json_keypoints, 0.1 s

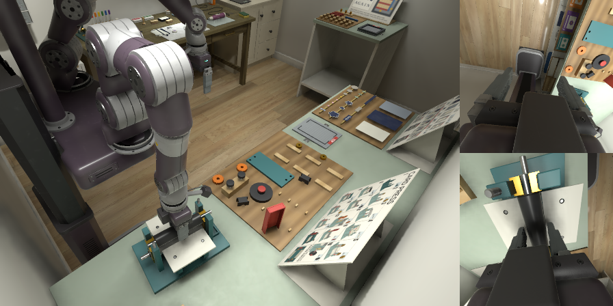R 52 -377 956, 0 0 -100, 17 99 0, 46. L 411 -42 1148, 0 0 -100, 0 -100 0, 94. Base. Camera -171 -767 1679, 53 49 -69, 71 -70 5
{"right": {"points": [52.3, -377.0, 1075.9, 46.5, -409.4, 956.0, 57.4, -344.7, 955.9]}, "left": {"points": [411.2, -42.0, 1267.8, 411.1, -98.8, 1147.7, 411.1, 15.2, 1147.9]}, "base": [0.0, 0.0, 0.000]}

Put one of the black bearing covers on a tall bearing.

{"right": {"points": [53.8, -378.2, 1087.0, 47.8, -412.9, 967.0, 59.0, -343.2, 967.0]}, "left": {"points": [411.4, -42.7, 1267.9, 411.1, -99.4, 1147.8, 411.1, 14.6, 1148.1]}}
